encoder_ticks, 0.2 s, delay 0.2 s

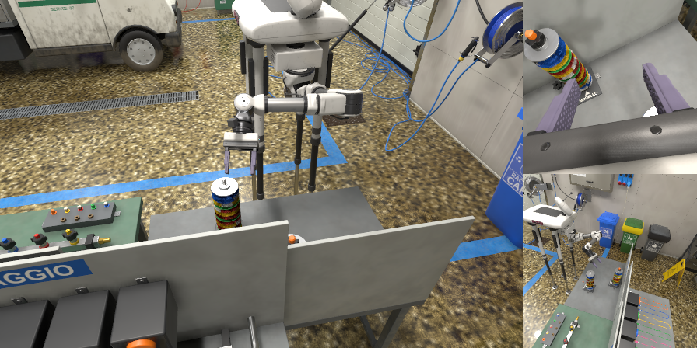R joints -18 106 80 117 -58 -86 96, 716 -336 417, 75 -22 -62, -29 -96 -1, 72. Torso joints 669. Base. Camera 1515 -416 1079, -75 14 -65, 20 98 -2
1840,3258,2958,3374,1393,1074,3139,72,669,0,0,2048

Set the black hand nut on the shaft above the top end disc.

1720,3200,2982,3427,1430,1145,3192,54,668,0,0,2048
